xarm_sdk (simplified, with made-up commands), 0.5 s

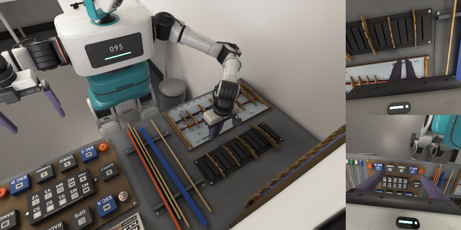R 269 -316 1052, 0 0 -100, 0 100 0, 128. L 487 249 859, -1 -1 -100, 4 -100 1, 13. Base. Camera 799 -117 1535, -56 30 -77, 47 88 1
right.set_servo_cartesian([269.5, -315.8, 1051.6, -180.0, 0.0, 180.0])
right.set_gripper_position(850)
left.set_servo_cartesian([487.4, 248.6, 859.0, 179.7, 0.6, 2.3])
left.set_gripper_position(88)
base.move(0.0, 0.0, 0.0)

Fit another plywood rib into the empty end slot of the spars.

left.set_servo_cartesian([584.1, 281.3, 852.4, 179.9, -0.2, 2.3])
base.move(0.1, 0.0, 0.0)
